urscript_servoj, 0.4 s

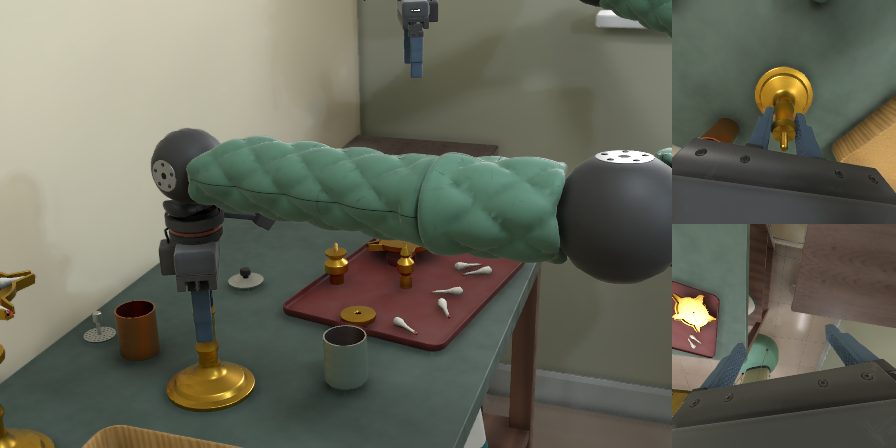R joints 111 74 -96 110 -80 101 -143, 665 -496 1079, 0 0 -100, 0 -100 0, 110. L joints 93 27 -96 65 -86 87 -139, 995 179 911, 0 0 -100, -6 100 0, 29. Torso joints 578. Camera 839 1219 1457, -1 -93 -37, -100 3 -4
servoj([1.9390, 1.3001, -1.6747, 1.9252, -1.3963, 1.7665, -2.5044]) # right
rq_move(0) # right
servoj([1.6218, 0.4773, -1.6682, 1.1423, -1.5051, 1.5131, -2.4209]) # left
rq_move(188) # left
set_torso([0.578])

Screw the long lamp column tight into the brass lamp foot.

servoj([1.6244, 0.4778, -1.6717, 1.1443, -1.5014, 1.5153, -1.7501]) # left
rq_move(153) # left
